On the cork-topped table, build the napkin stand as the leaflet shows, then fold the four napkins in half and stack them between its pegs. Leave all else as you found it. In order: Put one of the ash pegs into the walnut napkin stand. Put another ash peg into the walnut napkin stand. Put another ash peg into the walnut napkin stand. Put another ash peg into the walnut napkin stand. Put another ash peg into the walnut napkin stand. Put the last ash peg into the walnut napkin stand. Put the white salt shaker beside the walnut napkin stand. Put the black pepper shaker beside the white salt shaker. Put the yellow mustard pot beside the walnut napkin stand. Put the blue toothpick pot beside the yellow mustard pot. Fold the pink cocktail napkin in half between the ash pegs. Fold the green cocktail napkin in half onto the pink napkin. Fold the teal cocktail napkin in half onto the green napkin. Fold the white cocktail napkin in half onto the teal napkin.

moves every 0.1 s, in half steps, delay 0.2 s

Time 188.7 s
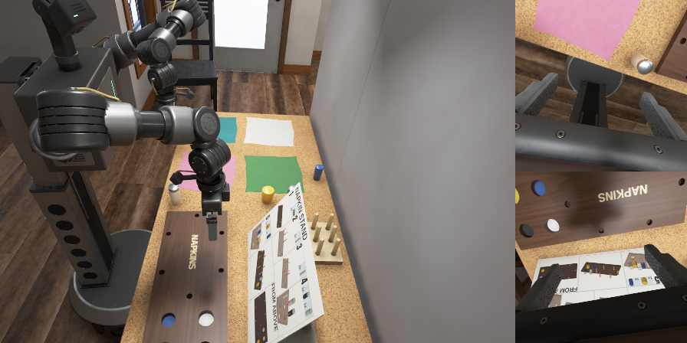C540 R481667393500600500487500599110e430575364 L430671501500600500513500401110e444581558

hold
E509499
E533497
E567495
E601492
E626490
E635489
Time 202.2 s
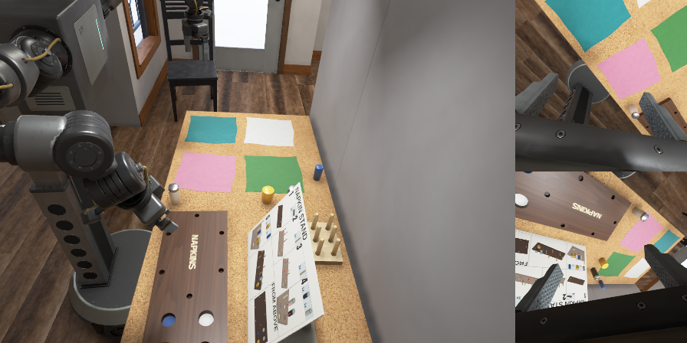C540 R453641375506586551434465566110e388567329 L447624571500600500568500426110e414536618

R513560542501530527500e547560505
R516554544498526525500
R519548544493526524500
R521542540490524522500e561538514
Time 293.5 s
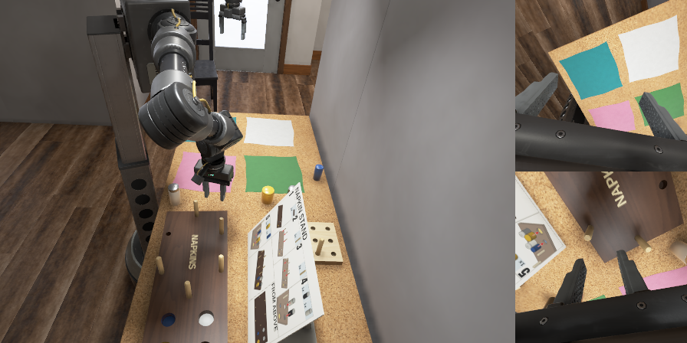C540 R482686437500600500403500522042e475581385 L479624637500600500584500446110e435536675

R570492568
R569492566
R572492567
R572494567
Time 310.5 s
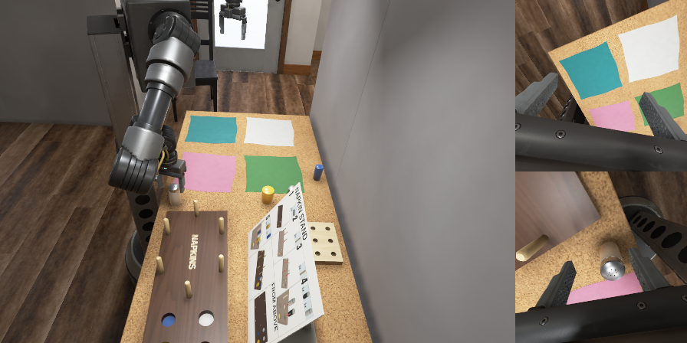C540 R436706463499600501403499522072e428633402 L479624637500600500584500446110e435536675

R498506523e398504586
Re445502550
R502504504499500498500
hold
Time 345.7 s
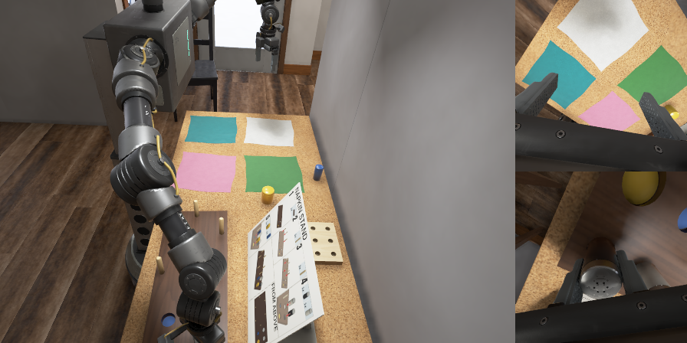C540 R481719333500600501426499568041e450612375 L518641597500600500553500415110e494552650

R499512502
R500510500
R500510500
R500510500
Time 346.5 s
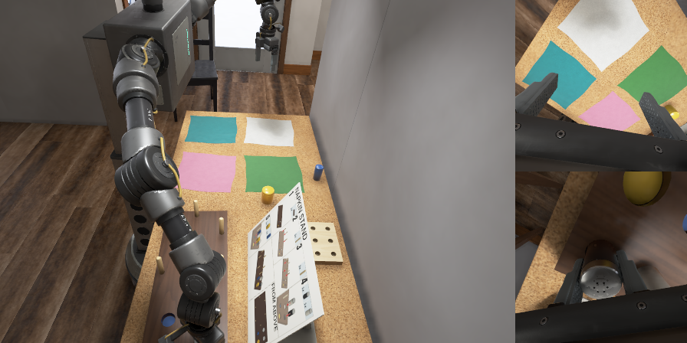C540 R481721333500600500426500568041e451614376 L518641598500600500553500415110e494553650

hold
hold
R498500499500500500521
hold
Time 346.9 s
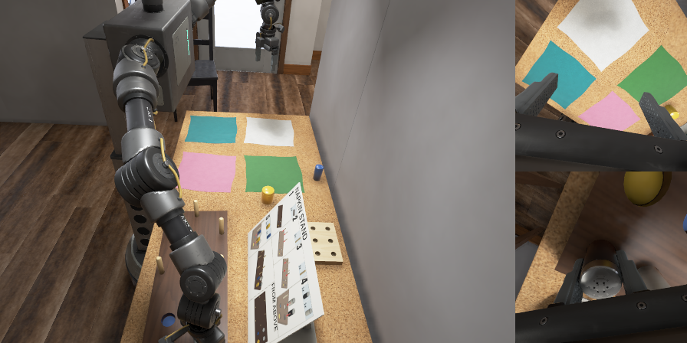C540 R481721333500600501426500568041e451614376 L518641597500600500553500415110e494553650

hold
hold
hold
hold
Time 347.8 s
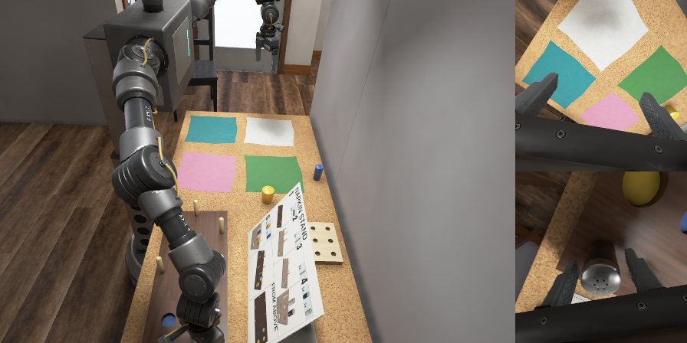C540 R481718333500600501426500568062e449612375 L518641597500600500553500415110e494552650

R501418506
R504424518
R506438538502500501503
R511462564
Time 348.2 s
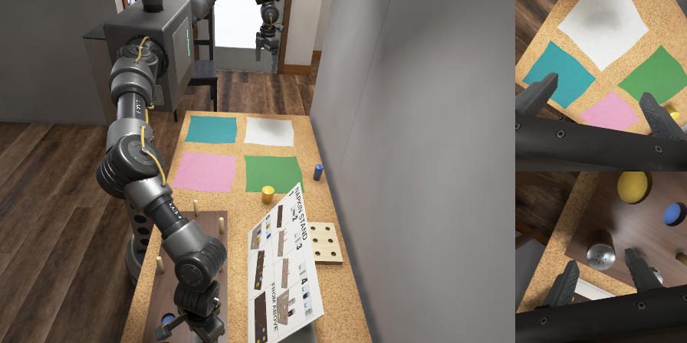C540 R481704334500600500426500568062e442603372 L518641597500600500553500415110e494552650

R516482584499500502504
R519492596
R519494599
R516494596
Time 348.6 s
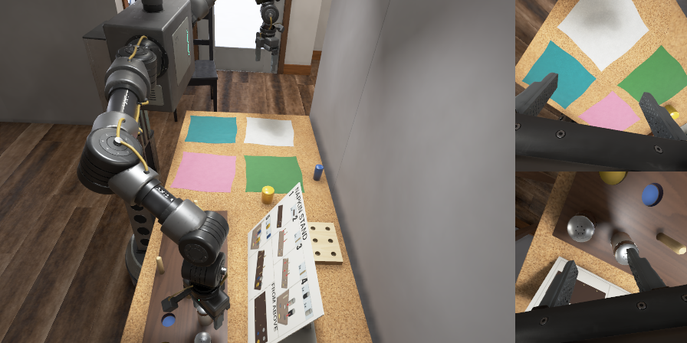C540 R484699348500600500426500568066e436600370 L518641597500600500553500415110e494552650

R518494598502500501503
R518496598
R519496596
R519496596
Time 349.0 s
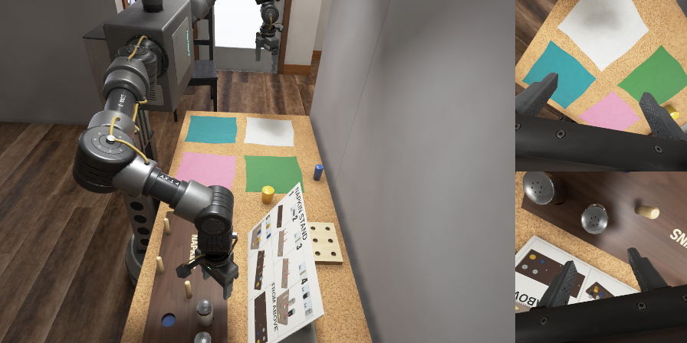C540 R488698367499600500426500568069e435599370 L518641597500600500553500415110e494552650

R518496598501500498503e530498503
R517500599e538498507
R516502596
R516504596
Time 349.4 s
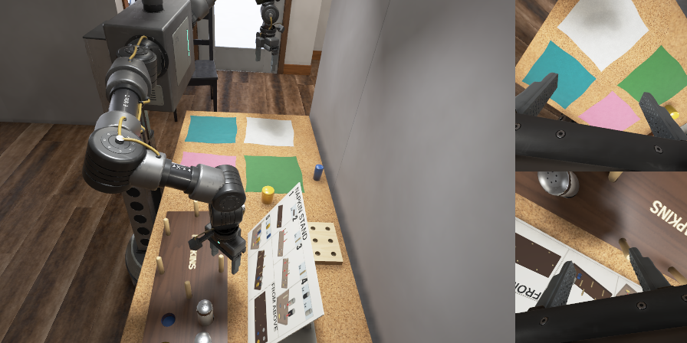C540 R491697385500600500426500568072e440599371 L518641597500600500553500415110e494552650

R516504596502500501503
R518504598
R519504596
R518504598500500500500
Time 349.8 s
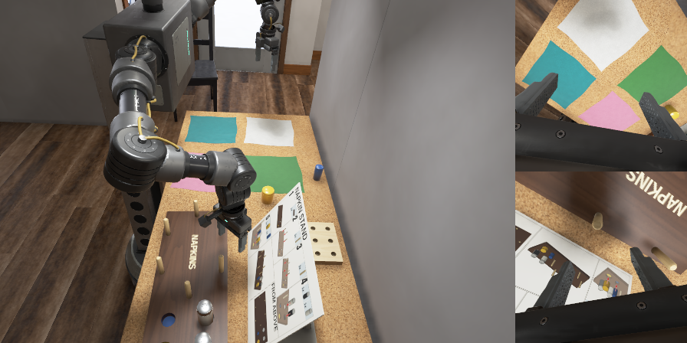C540 R494698401499600500427500568075e448600373 L518641597500600500553500415110e494552650

R518504598500500500503e578508533
R517504599
R519502596
R516502596
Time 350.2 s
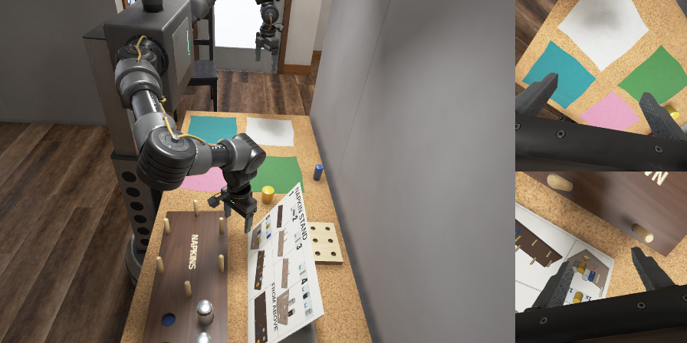C540 R499699422500600500427500568078e466603380 L518641597500600500553500415110e494553650

R519504596
R524508592
R533512591e580514567
R540516589e579514577
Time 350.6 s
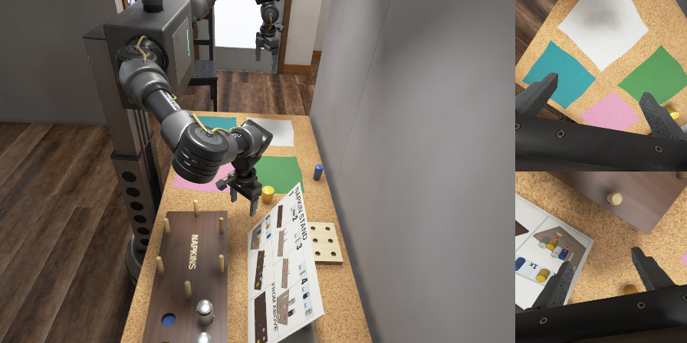C540 R503700440499600500427500568078e481607390 L518641597500600500553500415110e494553650

R544518587
R546520587
R545518586e565502583
R546518584e562496589
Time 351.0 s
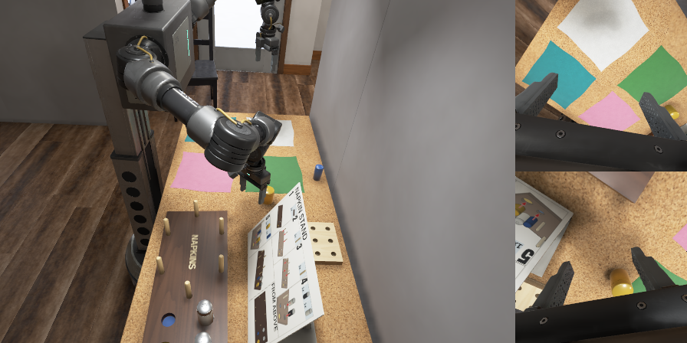C540 R511703457499600500427499568078e495610404 L518641597500600500553500415110e494553650

R547520582e554504587
R547530577e540522579
R545542566e531532575
R534560544e517540556
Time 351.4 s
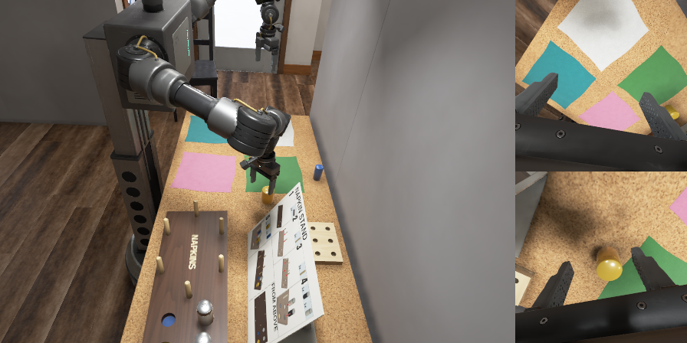C540 R519706471499600500427499568078e504610417 L518641597500600500553500415110e494552650

R522572524e504556541
R508572509e492558519
R503564502
R501546498
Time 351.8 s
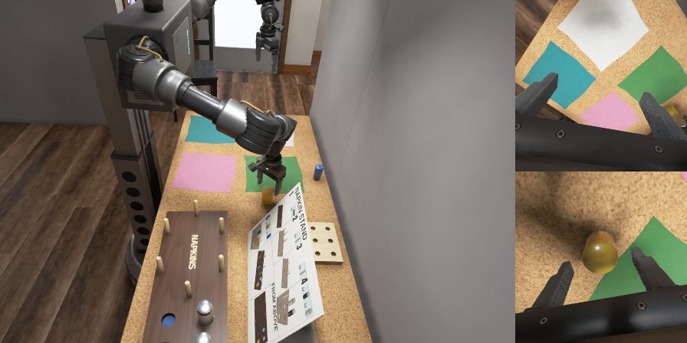C540 R525720479499600500427499568078e508620430 L518641598500600500553500415110e494552650

R498530499
hold
hold
hold
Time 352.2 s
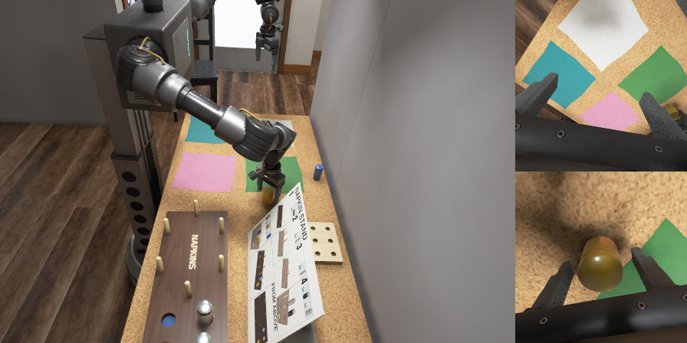C540 R525727479499600500426499568078e507625431 L518641597500600500553500415110e494553650

R501500498500500500460
R501500498500500500460
R500500500500500500460
R499500502500500500460
R500500500500500500460
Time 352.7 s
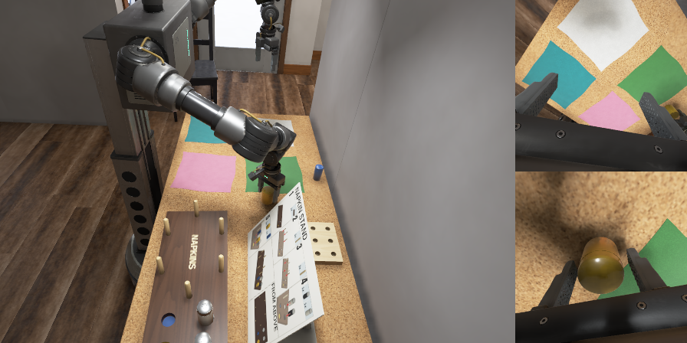C540 R525727479499600500426499568053e507625431 L518641597500600500553500415110e494553650

R500500500500500500490
R500500500500500500490
R500500500500500500490
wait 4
R500492500
R500484500
R500466500
R498452499
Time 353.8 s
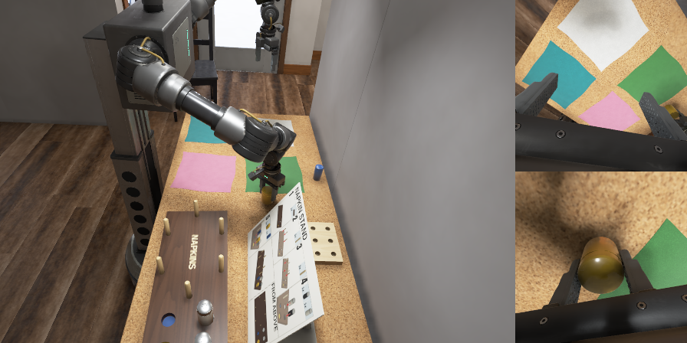C540 R525726479499600500426499568049e507625431 L518641597500600500553500415110e494553650

R498432499
R495424496
R488428480e499450469
R475440460e488456453
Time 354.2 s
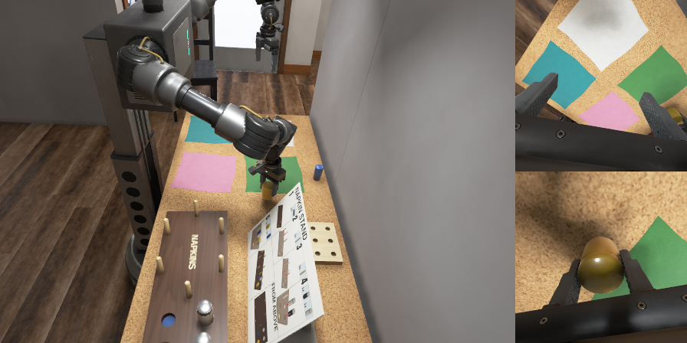C540 R525716479500600500426500568049e508618427 L518641597500600500553500415110e494553650

R464452442e476462436
R457462431e467470426
R454464426500500500500e461470424
R455466427e460462428
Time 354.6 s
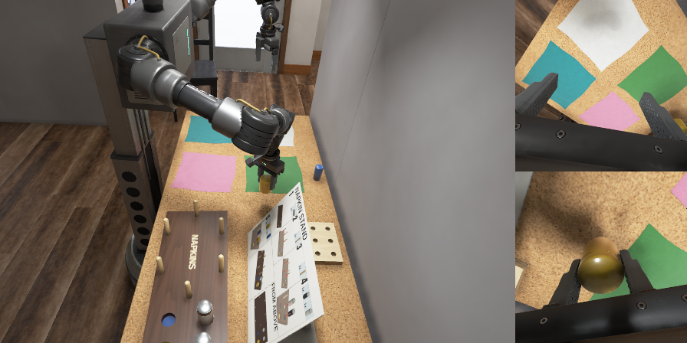C540 R521706473499600500426500568049e506612420 L518641598500600500553500415110e494552650

R455464427e459450432
R455464427e452458432
R455466427e444466431
R455470424e437472431
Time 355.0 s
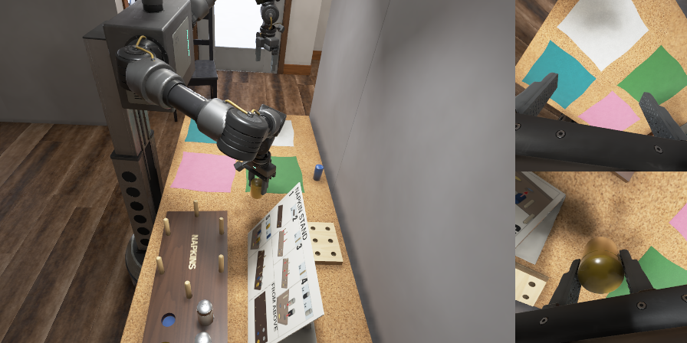C540 R512698457500600500426500568049e495602403 L518641597500600500553500415110e494552650

R459480422
R461488419
R463494418
R464496416
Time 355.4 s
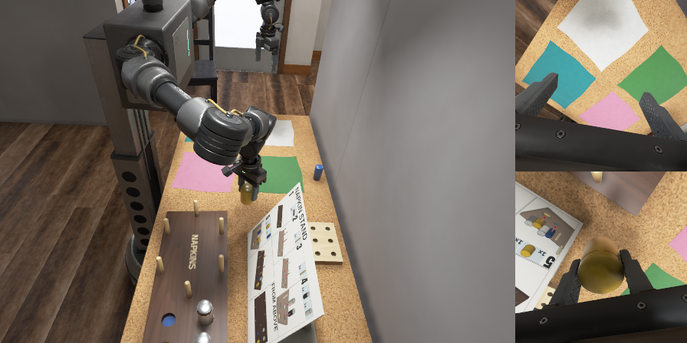C540 R503694442500600500426500568049e482599390 L518641597500600500553500415110e494552650

R464500416
R465500415
R465500415
R464498416
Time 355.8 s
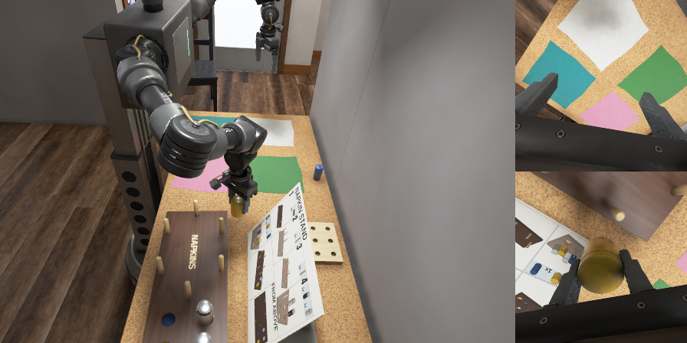C540 R496693426500600500426499568049e465598379 L518641597500600500553500415110e494552650

R464498416
R464498416
R465498415
R465500415
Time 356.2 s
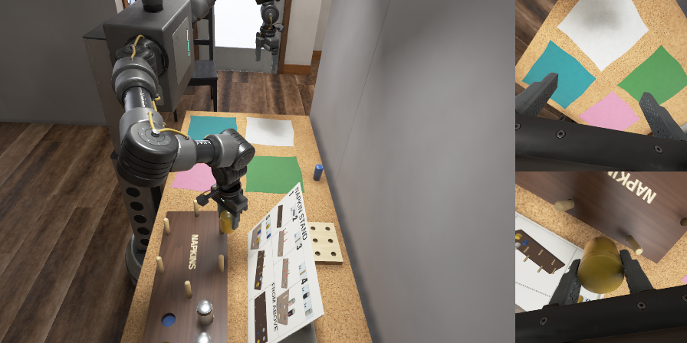C540 R489693410499600500426499568049e447598372 L518641597500600500553500415110e494552650

R465500415
R464500416
R462498415
R462500415
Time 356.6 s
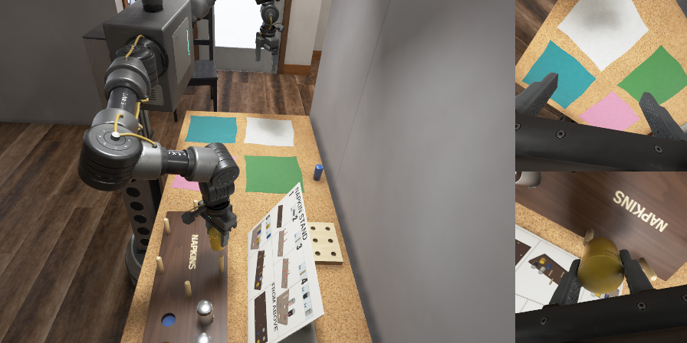C540 R482693394500600500426499568049e432598370 L518641597500600500553500415110e494552650

R464502416
R466504417
R464504416
R465504415
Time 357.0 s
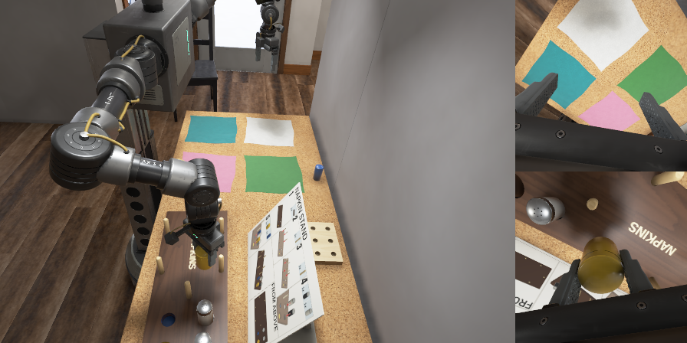C540 R476694380499600500426499568049e423597369 L518641597500600500553500415110e494552650

R465506415e469502504
R464506416e474506505
R464506416
R464504416
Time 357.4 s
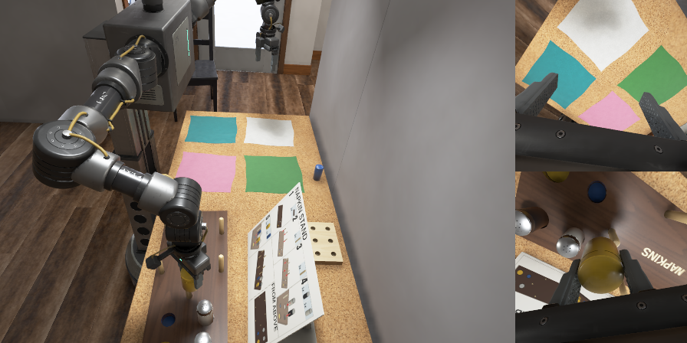C540 R468695361500600500426499568049e415598370 L518641597500600500553500415110e494553650

R464504416
R465506417
R467516421
R473528431
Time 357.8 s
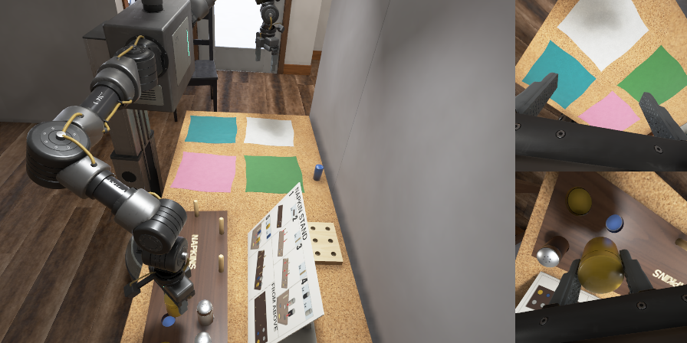C540 R461696345500600501426499568049e414597370 L518641597500600500553500415110e494553650

R478548447
R485564463
R492566481
R496556492
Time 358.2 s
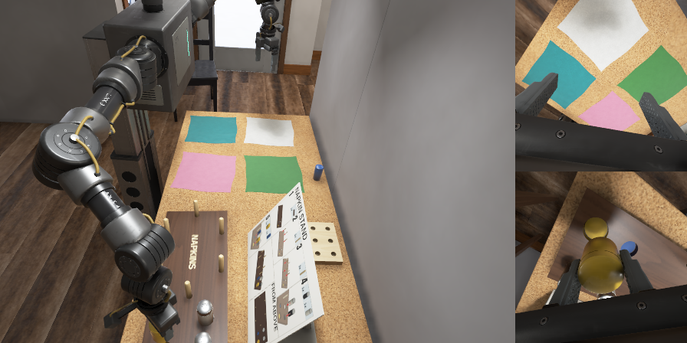C540 R456701334500600501426499568049e419598370 L518641597500600500553500415110e494553650

R498540499
R499526502
hold
hold
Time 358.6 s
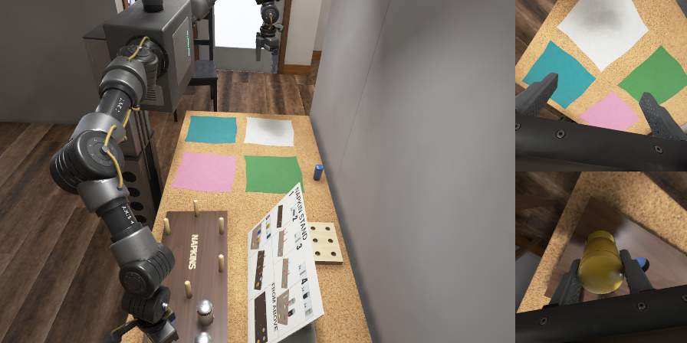C540 R455714331499600500426499568049e427602370 L518641597500600500553500415110e494553650

R499500502
hold
hold
R500498500
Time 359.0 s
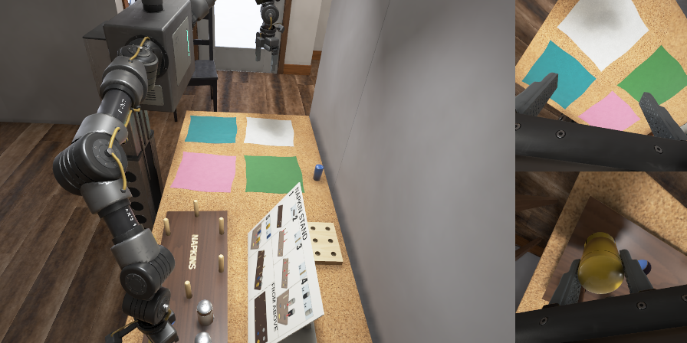C540 R455715331500600500426500568049e428602370 L518641597500600500553500415110e494553650

R501500498
R501504498
R500508500
R500510500
R500510500
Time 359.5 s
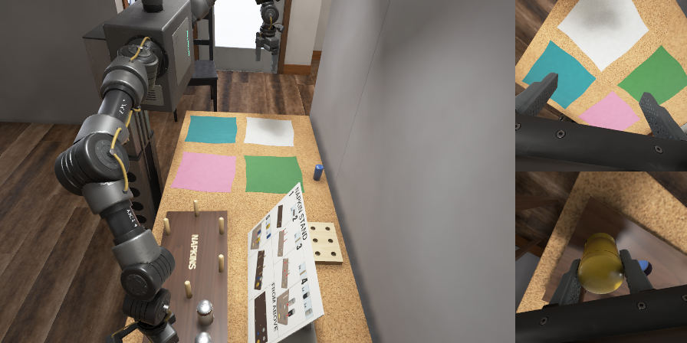C540 R455716331500600500426500568049e429603370 L518641597500600500553500415110e494553650

R500510500
R500510500
R499510502
R499510502
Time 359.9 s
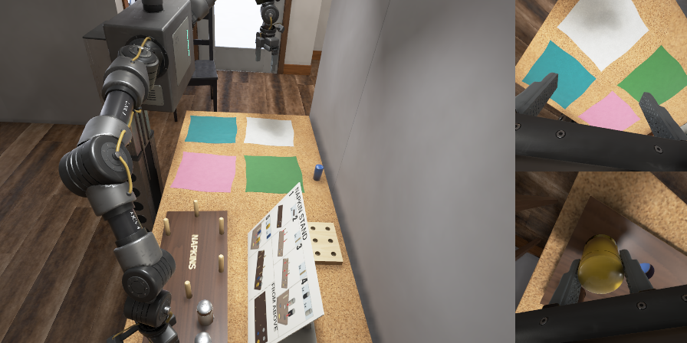C540 R455718331499600500426500568049e430604370 L518641597500600500553500415110e494552650

R500510500
R500510500
R500510500
R499510502
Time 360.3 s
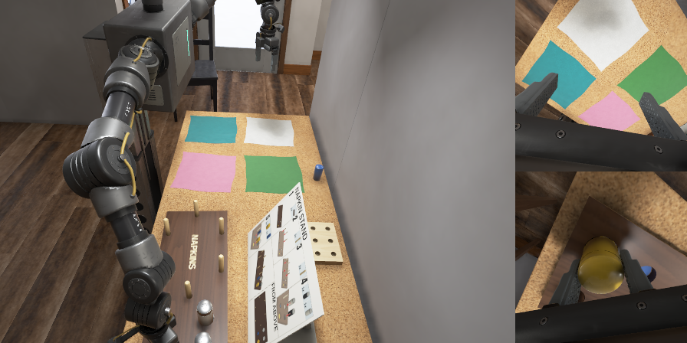C540 R455720331500600500426500568049e432605370 L518641597500600500553500415110e494552650

R500510500
R500508500
R500508500
R499510502
